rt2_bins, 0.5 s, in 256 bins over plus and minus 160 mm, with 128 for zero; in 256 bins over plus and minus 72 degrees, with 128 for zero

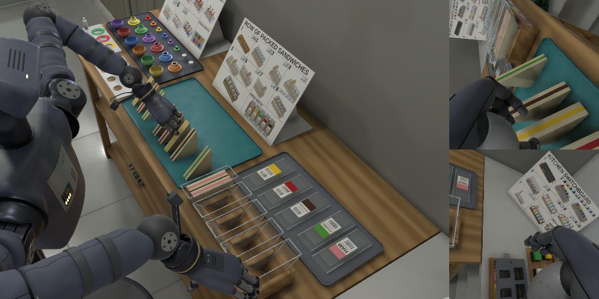R 492 -275 303, 0 0 -100, 100 0 0, 96, tips 15 -12 123, 21 106 124, 4 106 125, -13 107 122, -28 104 102. L 331 419 95, 43 25 -87, -50 86 0, 21, tips 15 -22 124, 15 -72 126, 6 -44 74, -10 -40 66, -22 -39 59. Base. Camera 492 -704 1111, 1 71 -71, 100 -1 0

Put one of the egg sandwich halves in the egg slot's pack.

0 128 128 128 128 128 128 0 128 128 128 128 128 128 128 128 128 128 128 128 128 128 128 134 130 98 128 127 128 222 128 124 127 128 134 127 128 128 128 128 128 128 128 128 128 128 128 128
